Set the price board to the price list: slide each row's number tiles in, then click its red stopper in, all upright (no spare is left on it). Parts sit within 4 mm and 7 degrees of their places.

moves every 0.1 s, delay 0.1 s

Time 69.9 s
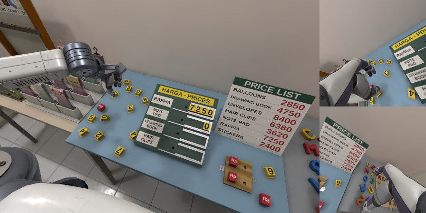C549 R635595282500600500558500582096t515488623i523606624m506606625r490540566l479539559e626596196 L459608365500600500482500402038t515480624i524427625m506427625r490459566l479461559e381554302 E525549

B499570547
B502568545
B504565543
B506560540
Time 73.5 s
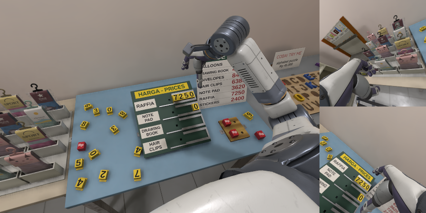C550 R535595368500600500466500594096t515488623i523606624m506606625r490540566l479539559e600596312 L365608271500600500570500429038t515480624i524427625m506427625r490459566l479461559e373554171 E469549

hold
R494496501t500502501i500497501m500498500
R485493502t500512501i500485501m500488500e496488514
R470500505t500511501e489488520
R457513508500501500500t500513501i501489500m500488500e474500521
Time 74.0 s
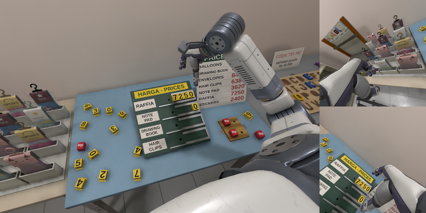C550 R529593370500600500466500594082t515497624i523592626m506597625r490540566l479539559e598593317 L365607271500600500570500429038t515480624i524427625m506427625r490459566l479461559e373554171 E469549

R447525510t500512500i501490500m500488500
R444531511500501500500t500512500i500488500m500488500
R444534510500501500500t500511500i500489500m500488500
R446534510t500504500i500499500m500498500
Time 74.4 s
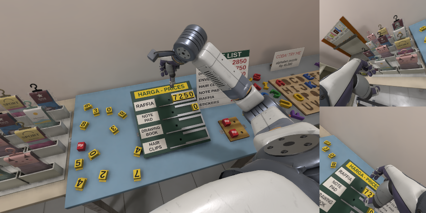C550 R510603373501600500467500594058t515510625i524581626m506584625r490540566l479539559e585597323 L366608271500600500571500429038t515480624i524427625m506427625r490459566l479461559e373554170 E469549

R446537509501501501500t501516498i499494499m500493498r500500498l500500498
R446537509501502501500t500503500i500498500m500496500r500500499l501500500
R446538509t500502500m500498500
R447538510500502500500t499496500m500500501r500500501l500500501
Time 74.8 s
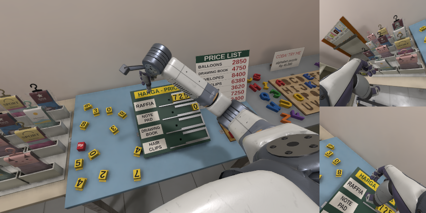C550 R487618377500600500469500595043t516519624i523576625m506577625r490540565l479539559e567605325 L365607271500600500571500429038t515480624i524427625m506427625r490459566l479461559e373554171 E469549

R448539510500502500500
R448539510t500499500m500499500
R448540510501502501500
R448540510
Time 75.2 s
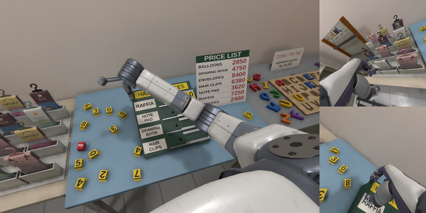C550 R466634382501600500470501596046t515517624i524577626m506577625r490540566l478539559e548608325 L365608271500600500571500429038t515480624i524427625m506427625r490459566l479461559e373554171 E469549

R448540510
R449540510500501501500
R453539509
R459536508
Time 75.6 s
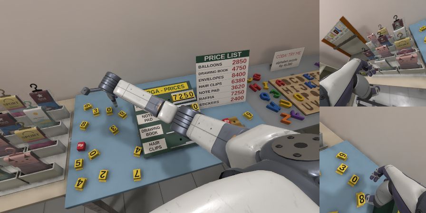C550 R445650386500600500472500596046t515517624i524577626m506577625r490540566l478539559e527607322 L365608271500600500571500429038t515480624i524427625m506427625r490459566l479461559e373554171 E469549

R471528505
R483520503500501500500
R494511501
hold
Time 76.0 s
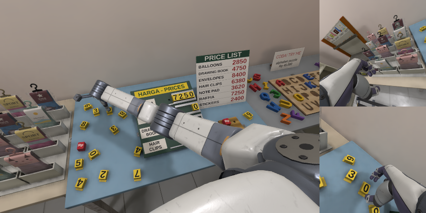C550 R434660388501600500472501596046t515517624i524577626m506577625r490540566l478539559e511601319 L366608271500600500570500429038t515480624i524427625m506427625r490459566l479461559e373554171 E469549

hold
R501501501
hold
hold
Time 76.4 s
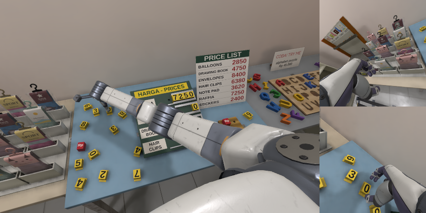C550 R434660388500600500473500596046t515517624i524577626m506577625r490540566l478539559e509600319 L365608271500600500570500429038t515480624i524427625m506427625r490459566l479461559e373554171 E469549

R500504500
R500510500
R500515500e498496500
R499516500t500503500i500497500m500496500e498494501
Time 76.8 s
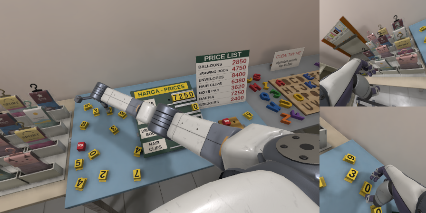C550 R434663388500600500473501596046t515517624i524577626m506577625r490540566l478539559e509600319 L365608271500600500570500429038t515480624i524427625m506427625r490459566l479461559e373554171 E469549

R500513500t500509499i500495499m500496499r500500499l500500499e498495501
R500509500t500504500i500495500m500496500r500500501l501500500e498497500
Rt500504500i500495500m500496500r500500501e499498499
Rt500502501i500496501m500496501l500500501
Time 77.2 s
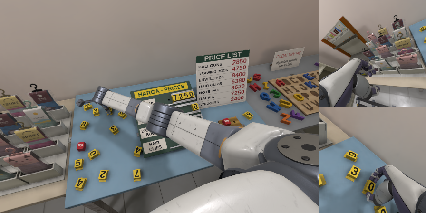C550 R434668388500600500473500596035t515522624i524571625m506572625r490540566l479539559e507598319 L365607271500600500570500429038t515480624i524427625m506427625r490459566l479461559e373554171 E469549

Rt500503500i500496500m500496500
R500501500t500505499m500498499r500500499
Rt501519495i499491497m500493497r500500497l500500498
R500499500t503529490i498486495m500488495l501500497
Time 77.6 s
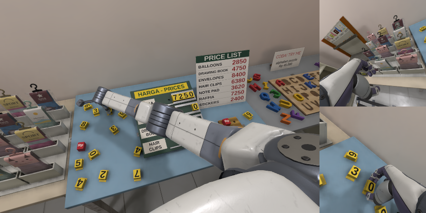C550 R434668388500600500473500596032t515523624i524569626m506570625r490540566l478539560e507598319 L365608271500600500570500429038t515480624i524427625m506427625r490459566l479461559e373554171 E469549

R500491500t503526492i498487496r500500497
R501480500501499501500t503526492i498486496m500487496r500500497l501501497
R504466498501492501500r500500497
R508456497502483500500t502524493m499489497r500500497l501500498
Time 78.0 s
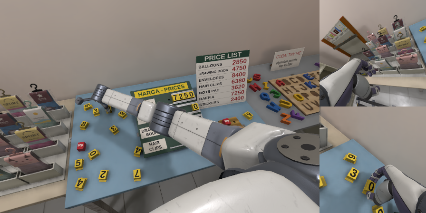C550 R434663388500600501471499596029t515525624i524569625m507569625r490540562l479540556e510599320 L366608271500600500570500429038t515480624i524427625m506427625r490459566l479461559e373554170 E469549

R514449495503473500500t502522494i499488497m499490497r500500497l500500498e549502522
R521452491503466500500t502519495i499489498m499491498l500500498e555498523
R529458487504461499500t502517496i499490498m500492498r500501497l500500498e561496521
R534466485505458499500t502516496i499491498m500493498l500501498e560493517
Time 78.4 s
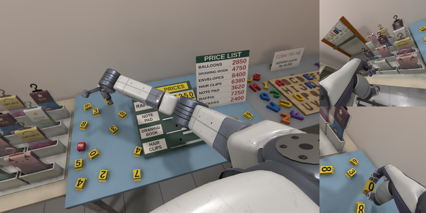C550 R440643385499600505437496578029t515525624i524569625m506569625r490540559l479540553e528601328 L365608271500600500570500429038t515480624i524427625m506427625r490459566l479461559e373554170 E469549

R540475483505456498500t501514497i499492498m500494498
R543483482505454497500t501512497i499494498m500495498r499501499l500501499
R544492481505454496500t501510498i499494499m500496499l500501499
R544498481505453496500r500501499
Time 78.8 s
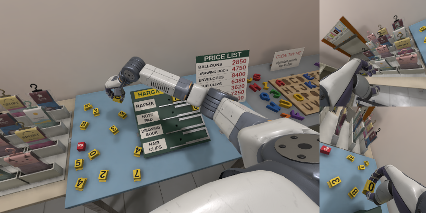C550 R456634378498599512404495526030t515524624i524569625m506569625r490541557l478541552e552597333 L365608271500600500570500429038t515480624i524427625m506427625r490459566l479461559e373554170 E469549

R542503482505453495500t501513497i499493498m500495498r500502499
R542505483506453494500m500494498
R542508483507453493500t501512497i499493498
R543511482507453492500t501514496
